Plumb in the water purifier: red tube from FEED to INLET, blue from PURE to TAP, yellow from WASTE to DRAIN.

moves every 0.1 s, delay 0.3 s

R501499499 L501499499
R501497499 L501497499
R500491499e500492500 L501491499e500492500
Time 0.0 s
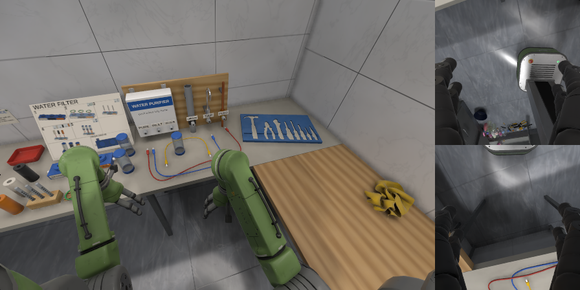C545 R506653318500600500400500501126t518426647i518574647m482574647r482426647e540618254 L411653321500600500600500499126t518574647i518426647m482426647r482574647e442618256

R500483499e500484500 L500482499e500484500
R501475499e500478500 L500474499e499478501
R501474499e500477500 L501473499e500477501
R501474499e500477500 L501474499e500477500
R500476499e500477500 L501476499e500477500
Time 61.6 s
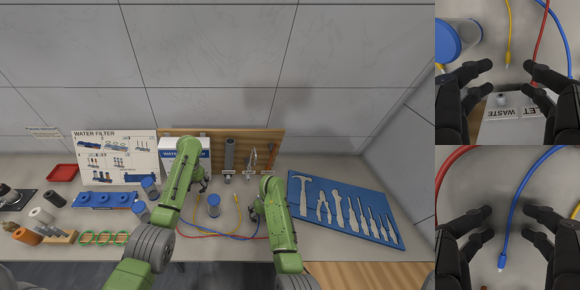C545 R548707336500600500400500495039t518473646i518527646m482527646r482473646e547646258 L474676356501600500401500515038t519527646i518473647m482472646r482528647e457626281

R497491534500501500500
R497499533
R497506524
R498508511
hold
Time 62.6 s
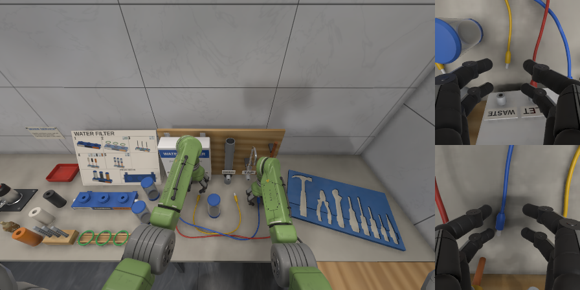C545 R547701353500600500400500496038t518473646i518527646m482527646r482473646e547641275 L474676356501600501401500515038t519527646i518473647m482472646r482528647e457626281

R500500499
hold
hold
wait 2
R504506501500505500500t500502500i500498500m500498500r500504499
R508513502500510500500t500505500i500496500m500496500r500506499
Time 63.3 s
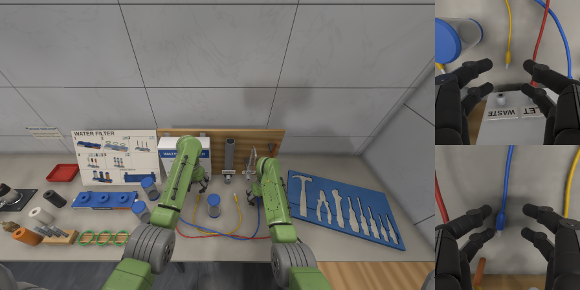C545 R547701353500600500400500496038t518473646i518527646m482527646r482473647e547641275 L474676356501600500401500515038t519527646i518473647m482472646r482528647e457626281

R507516501500513500500i500496500
R504516499500513500500t500505500i500496500m500496500r500505500
R502512498t500505500i500496500m500496500r500504500
R501508498500503501500t500505500i500496500m500496500r500504500
R500504499t500505500i500496500m500496500r500505500
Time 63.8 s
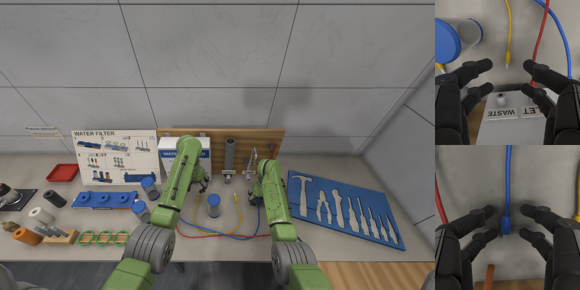C545 R549706354501600500400501510031t518478646i518524646m482524646r482478646e548642276 L474676356501600500401501515038t519527646i518473647m482472646r482528647e457626281

Rt500505500i500496500m500496500
Rt500504500i500496500m500496500r500504500
Rt500505500i500496500m500496500r500504500
Rt500504500i500496500m500496500r500504500
Rt500504500i500496500m500496500r500504500
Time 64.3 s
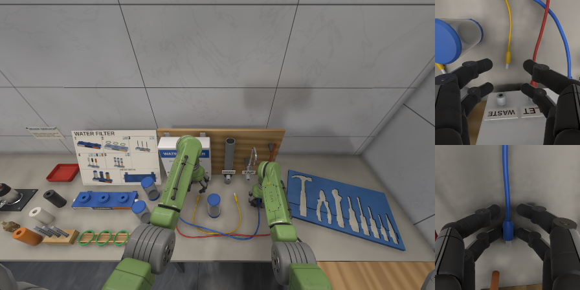C545 R550709354500600500401500515018t518485646i518519646m482518646r482484646e548642277 L474676356501600501401500515038t519527646i518473647m482472646r482528647e457626281

Rt500504500i500496500m500499500r500499500
Rt500504500i500496500m500501500r500499500
Rt500504500i500496500
Rt500504500i500496500
Rt500504500i500496500
